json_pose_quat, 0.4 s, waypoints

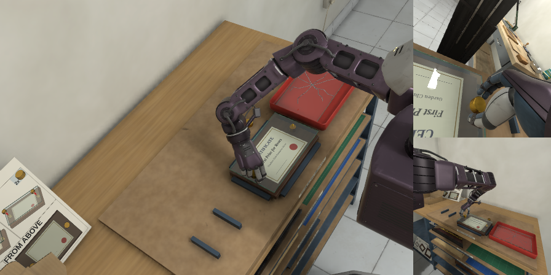R 438 -42 70, 0 1 -100, -88 47 0, 35, tips 13 15 105, 20 62 105, 5 63 106, -8 35 51, -18 34 47. Base. Camera 17 500 1089, 47 -43 -77, -79 -59 -15
{"arm": {"position": [0.438, -0.042, 0.070], "rotation": [0.003, -0.512, 0.859, 0.004], "gripper": 0.035, "thumb": [0.013, 0.015, 0.105], "index": [0.020, 0.062, 0.105], "middle": [0.005, 0.063, 0.106], "ring": [-0.008, 0.035, 0.051], "little": [-0.018, 0.034, 0.047]}, "base": [0.000, 0.000, 0.000]}

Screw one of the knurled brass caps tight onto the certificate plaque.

{"arm": {"position": [0.438, -0.041, 0.069], "rotation": [-0.001, -0.825, 0.565, 0.002], "gripper": 0.034, "index": [0.020, 0.063, 0.105], "middle": [0.005, 0.064, 0.106], "ring": [-0.008, 0.035, 0.055], "little": [-0.018, 0.033, 0.050]}}
